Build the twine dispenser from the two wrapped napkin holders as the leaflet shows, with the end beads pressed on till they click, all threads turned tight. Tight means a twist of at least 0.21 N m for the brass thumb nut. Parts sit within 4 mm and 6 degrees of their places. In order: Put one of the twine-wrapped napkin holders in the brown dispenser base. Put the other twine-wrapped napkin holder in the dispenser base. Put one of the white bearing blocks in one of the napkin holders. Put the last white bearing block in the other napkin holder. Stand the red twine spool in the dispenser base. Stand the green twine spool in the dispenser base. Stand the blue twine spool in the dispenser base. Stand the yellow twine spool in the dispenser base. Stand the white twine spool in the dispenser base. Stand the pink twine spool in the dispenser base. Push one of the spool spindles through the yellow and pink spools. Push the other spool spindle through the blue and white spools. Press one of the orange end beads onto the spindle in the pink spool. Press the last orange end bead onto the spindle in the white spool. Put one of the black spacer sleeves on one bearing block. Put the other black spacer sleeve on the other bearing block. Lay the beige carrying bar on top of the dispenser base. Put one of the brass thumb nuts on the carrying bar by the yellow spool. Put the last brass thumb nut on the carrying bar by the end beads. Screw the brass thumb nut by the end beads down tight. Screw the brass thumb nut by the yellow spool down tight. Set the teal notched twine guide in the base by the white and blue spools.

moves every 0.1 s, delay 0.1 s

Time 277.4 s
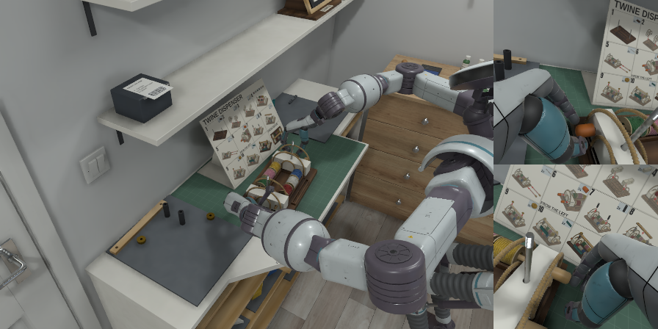C539 R545743578490598481412500547027t521534653i530582655m506582654e672691638 L497744498532569565590499456012t522465653i523419655m509445587e572667370

L507497486
L512496489t499500500m500500503
L512497495m499500503
L507498501
R499500499 L504500505m500500502
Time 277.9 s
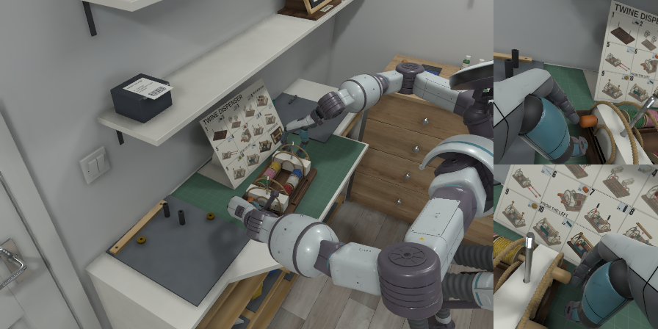C539 R545743578490598481412500547027t521534653i530582655m506582654e672692638 L501742493532569565590500456013t521465653i523418655m508446592e577665366

R498500497 L503500505
R497500496 L503500505
R497500494 L503500505
R497500493i501501500 L503501506
R497500492 L503501507
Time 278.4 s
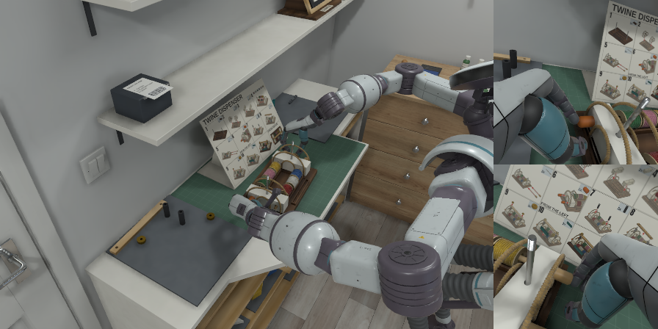C539 R545743578490598481412500548027t521534653i529581654m506582654e671692638 L502742494532569565590500457013t521465653i523418655m509446593e577664366

L504501507500501499500
hold
Ri502502501
Ri503502501
hold
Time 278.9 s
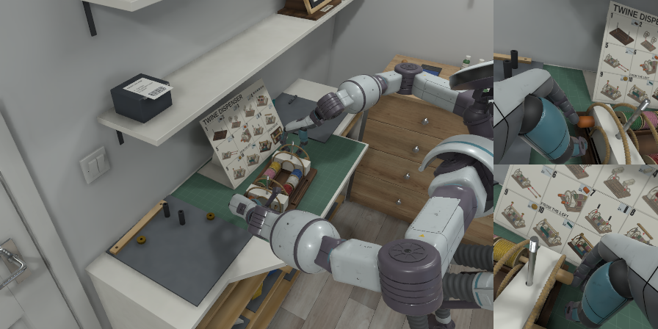C539 R544743577490598482412500548027t521534653i528582654m506582654e670692638 L502741494531569565591499458013t521465653i523418655m509446593e577663367

hold
R500500495i503502500 L504503504
R501500497 L503504502i500501501
R502500498i503502501 L502505501
R502501499 L501505500
R501501499 L501505499
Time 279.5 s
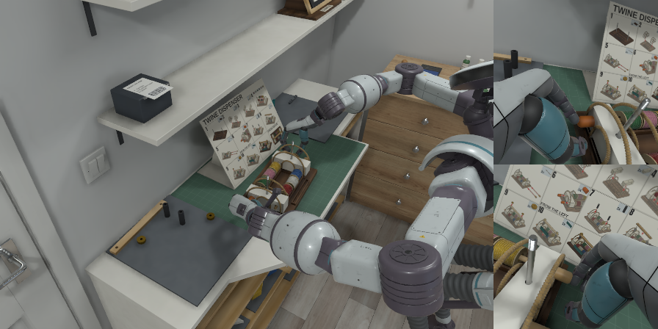C539 R545743577490598482412500548028t521534653i531583655m506582654e671692638 L502741494531569565590500457012t521465653i523419655m509446593e578663366

R501501500i501500500
Ri501499500 L500502500i500501499
R501500500
Ri500499499 L500500500
Ri500499499
